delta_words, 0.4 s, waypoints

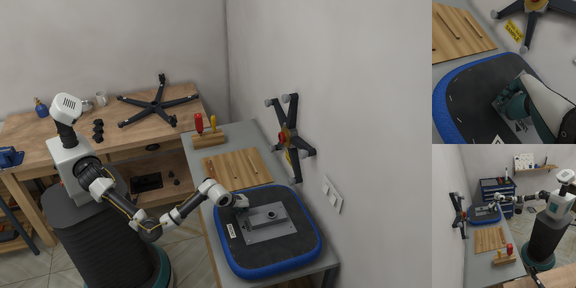R 20 1248 1008, 0 100 0, 82 0 57, 3, tips 15 36 124, 24 55 126, 7 53 126, -10 41 60, -21 40 55. Base. Camera 1337, -4 64 77, 100 7 0

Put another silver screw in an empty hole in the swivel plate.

R left 1 down 2 close 3t500504499i499498499m500498499r500500500l500500500 B500500500
